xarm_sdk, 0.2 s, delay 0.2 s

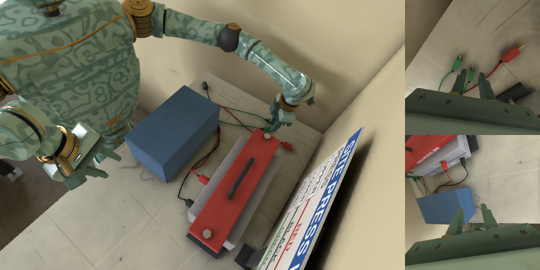R 441 -109 254, 11 36 -93, 17 -92 -34, 38. L 576 451 45, -7 -5 -100, 69 -72 -1, 28. Base. Camera 747 -110 742, -38 39 -84, 67 74 3
right.set_servo_cartesian([441.2, -108.8, 253.8, -159.9, -9.3, 7.2])
right.set_gripper_position(296)
left.set_servo_cartesian([575.9, 451.5, 45.3, -179.2, 4.7, 44.0])
left.set_gripper_position(219)
base.move(0.0, 0.0, 0.0)

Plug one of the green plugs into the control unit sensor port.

right.set_servo_cartesian([441.4, -108.8, 253.7, -159.9, -9.3, 7.2])
left.set_servo_cartesian([574.8, 451.5, 15.3, -179.2, 4.7, 43.9])
base.move(0.1, 0.1, 0.0)
